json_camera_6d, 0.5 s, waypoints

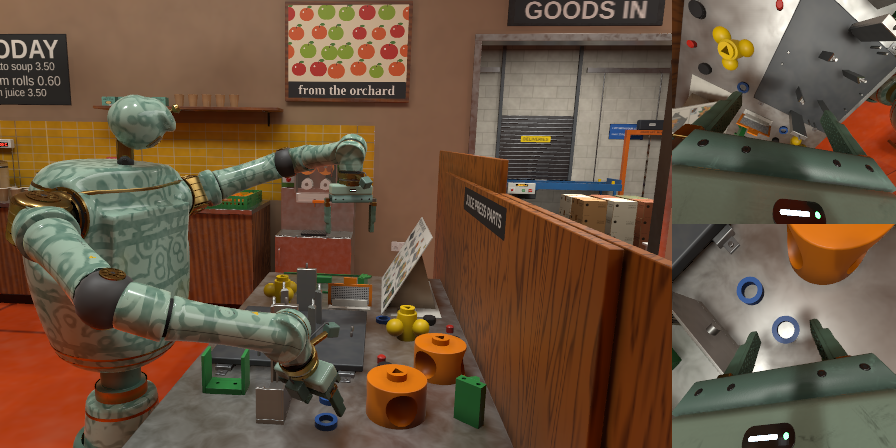R -25 349 947, 29 76 57, 82 11 -56, 70. L 38 12 1326, -2 98 17, -98 2 -21, 110. Base. Camera 1418, 2 -99 -17
{"right": {"position": [-0.025, 0.349, 0.947], "rotation": [0.490, -0.635, 0.596, 0.820, 0.105, -0.562], "gripper": 0.070}, "left": {"position": [0.038, 0.012, 1.326], "rotation": [0.212, 0.173, -0.962, -0.977, 0.021, -0.212], "gripper": 0.110}, "base": [0.000, 0.000, 0.000]}

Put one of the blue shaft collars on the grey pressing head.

{"right": {"position": [-0.022, 0.383, 0.961], "rotation": [0.490, -0.635, 0.597, 0.820, 0.105, -0.562], "gripper": 0.070}, "left": {"position": [0.038, 0.012, 1.327], "rotation": [0.212, 0.173, -0.962, -0.977, 0.021, -0.212], "gripper": 0.110}, "base": [0.000, 0.000, 0.000]}
